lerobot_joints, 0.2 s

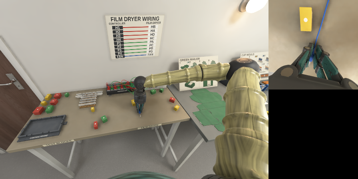R joints 109 53 62 121 95 74 77, 617 -213 26, -3 1 -100, -22 -98 -1, 13. Torso joints 602. Base. Head -17 38. Camera 133 -26 614, 75 -23 -62, -29 -96 0
{"j1.pos": 108.7, "j2.pos": 53.0, "j3.pos": 62.1, "j4.pos": 121.1, "j5.pos": 95.2, "j6.pos": 73.6, "j7.pos": 77.0, "grip.pos": 11, "t1.pos": 602.4, "forward.pos": 0.0, "left.pos": 0.0, "turn_left.pos": 0.0, "pan.pos": -16.9, "tilt.pos": 37.9}

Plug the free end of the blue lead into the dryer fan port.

{"j1.pos": 110.6, "j2.pos": 53.7, "j3.pos": 63.8, "j4.pos": 121.6, "j5.pos": 97.1, "j6.pos": 75.9, "j7.pos": 76.6, "grip.pos": 0, "t1.pos": 602.7, "forward.pos": 0.0, "left.pos": 0.0, "turn_left.pos": 0.0, "pan.pos": -16.8, "tilt.pos": 37.9}
